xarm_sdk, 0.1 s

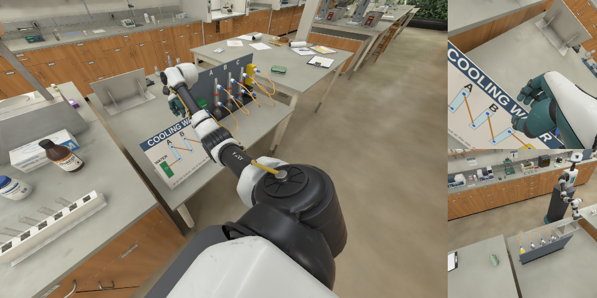R 610 -410 325, -13 0 -99, 98 11 -13, 28, tips 15 27 123, 21 69 125, 4 70 125, -13 69 122, -28 70 110. Base. Head -51 49. Camera 44 -65 777, 42 -51 -75, -77 -63 0
arm.set_servo_cartesian([609.7, -409.8, 324.7, -172.4, -1.1, 96.4])
arm.set_gripper_position(244)
arm.move_thumb(15.3, 26.7, 123.5)
arm.move_index(20.9, 68.5, 125.1)
arm.move_middle(4.3, 69.8, 124.8)
arm.move_ring(-12.5, 68.8, 121.6)
arm.move_little(-27.7, 70.2, 109.7)
base.move(0.0, 0.0, 0.0)
head.move(-50.7, 48.6)

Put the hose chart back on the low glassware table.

arm.set_servo_cartesian([569.1, -436.8, 337.8, -172.4, -1.0, 96.7])
arm.set_gripper_position(215)
arm.move_thumb(15.8, 31.4, 123.0)
arm.move_index(21.0, 65.0, 124.8)
arm.move_middle(4.3, 67.2, 124.6)
arm.move_ring(-12.5, 68.3, 121.6)
arm.move_little(-27.6, 69.4, 109.7)
base.move(0.0, -0.1, 0.0)
